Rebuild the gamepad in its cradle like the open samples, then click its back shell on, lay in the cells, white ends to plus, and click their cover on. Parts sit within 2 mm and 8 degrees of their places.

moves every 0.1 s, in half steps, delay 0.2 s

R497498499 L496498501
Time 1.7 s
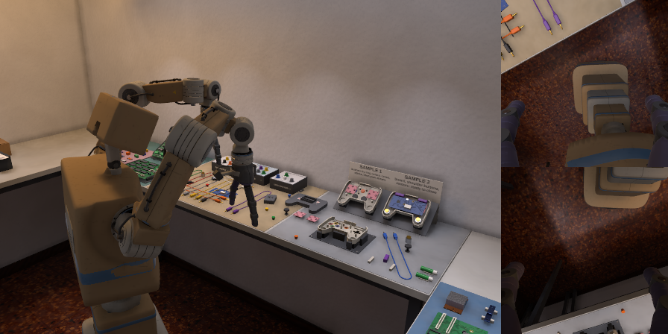C521 R492641525500600500454500589126t500426646i500574647e464573475 L462629614500600500546500411126t500575646i500426647e401573606

hold
L497500499
Re508496502 Le506494508
R497498502e513490498 Le505486514
Re517488496 L497498502e504480519
R497500499e517488496 Le505480521
R497500499e518484495 Le505478525
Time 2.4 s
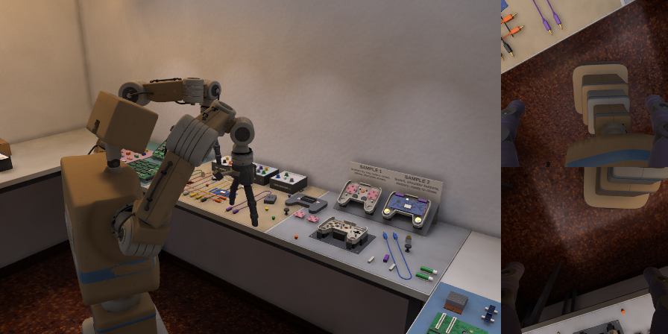C521 R492641525500600500454500589126t500426646i500574647e465572475 L462629614500600500545500411126t500575646i500426647e401572607

Re519482496 Le506476527
Re521480495 Le507472532
Re522480497 Le509472530
Re522476497 Le508470533
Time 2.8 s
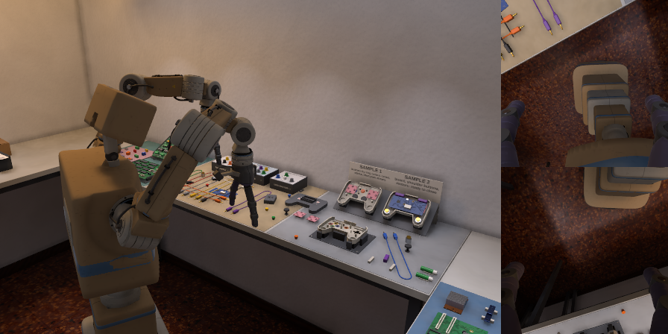C521 R492641525500600500454500589126t500426646i500574647e469569473 L462629614500600500546500411126t500575646i500426647e401567612

Re523476499 Le511470534
Re524474500 Le511470534
Re523476501 Le511472531
Re521474503 Le511472527
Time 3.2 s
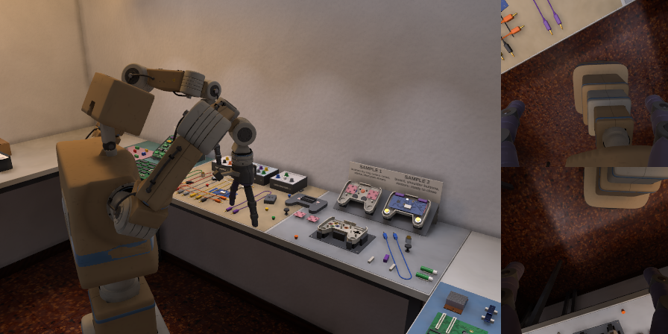C521 R492641525500600500454500589126t500426646i500574647e473564472 L462629614500600500545500411126t500575646i500426647e402560619

Re521474505 Le512472525
Re521474505 Le514474524
Re521476505 Le515476521
Re520476508 Le514474520
